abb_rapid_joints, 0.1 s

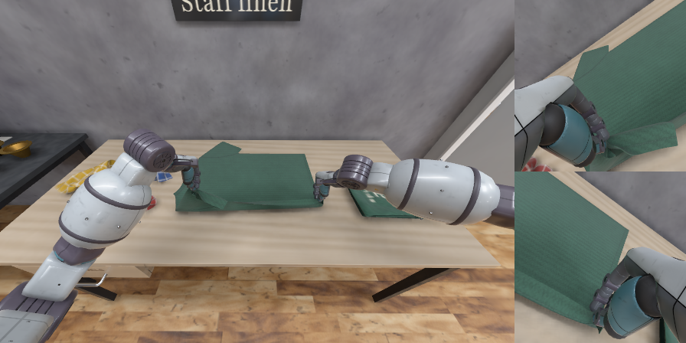R joints 91 63 -87 117 -135 63 -116, 658 -266 871, -10 0 -99, 99 1 -10, 0, tips 21 53 152, 32 66 154, 6 66 153. L joints 49 39 -20 125 35 -102 36, 629 239 971, -10 0 -99, -99 0 10, 0, tips 20 -56 150, 29 -68 154, 6 -67 153. Torso joints 482. Base. Head 0 43. Camera 197 0 1451, 73 0 -68, 0 -100 0
T_ROB_R: MoveAbsJ [90.5,63.1,-87.4,116.7,-135.0,63.2,-116.1], vmax, fine, tool0;
T_ROB_R: g_MoveTo 0.0;
T_ROB_R: Set_thumb [21.1,52.7,151.5];
T_ROB_R: Set_index [31.5,66.1,154.5];
T_ROB_R: Set_middle [6.4,66.5,153.0];
T_ROB_L: MoveAbsJ [48.8,38.6,-19.8,125.3,34.6,-102.4,36.0], vmax, fine, tool0;
T_ROB_L: g_MoveTo 0.0;
T_ROB_L: Set_thumb [20.0,-56.1,150.0];
T_ROB_L: Set_index [29.2,-67.6,154.0];
T_ROB_L: Set_middle [5.6,-67.0,153.0];
Set_torso [482.3];
Set_base [0.0,0.0,0.0];
Set_head [0.0,43.0];

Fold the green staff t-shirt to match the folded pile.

T_ROB_R: MoveAbsJ [91.3,62.3,-87.1,115.2,-132.3,63.9,-117.9], vmax, fine, tool0;
T_ROB_R: Set_thumb [25.9,85.5,135.3];
T_ROB_R: Set_index [28.2,42.0,142.2];
T_ROB_R: Set_middle [7.0,56.4,147.9];
T_ROB_L: MoveAbsJ [52.1,37.4,-20.7,121.7,35.3,-103.1,34.9], vmax, fine, tool0;
T_ROB_L: Set_thumb [26.1,-83.8,135.6];
T_ROB_L: Set_index [28.8,-44.1,142.7];
T_ROB_L: Set_middle [6.8,-56.7,147.8];
Set_base [-0.1,0.1,0.0];
Set_head [0.0,42.9];
